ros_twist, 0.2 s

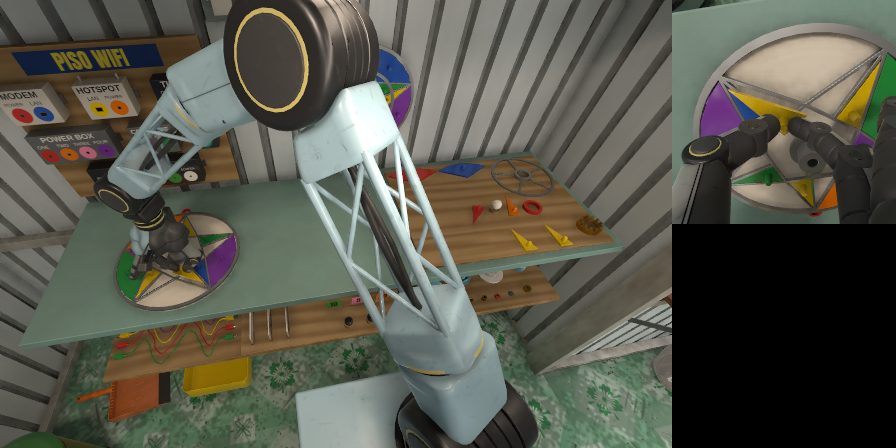R 534 493 56, 4 3 -100, 19 98 4, 7, tips 0 -16 176, 30 104 173, 0 14 178, -30 94 177. Base. Camera 17 189 724, 65 -13 -75, -19 -98 0

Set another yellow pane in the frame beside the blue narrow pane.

twist: {linear: {x: 0.000, y: 0.002, z: -0.002}, angular: {x: 0.00, y: 0.00, z: 0.00}}
gripper: {position: 0.000}
thumb: {thumb_x: 0.000, thumb_y: 0.000, thumb_z: 0.000}
index: {index_x: 0.000, index_y: 0.000, index_z: 0.000}
middle: {middle_x: 0.000, middle_y: 0.000, middle_z: 0.000}
ring: {ring_x: 0.000, ring_y: 0.000, ring_z: 0.000}
cmd_vel: {linear: {x: 0.000, y: 0.000}, angular: {z: 0.00}}
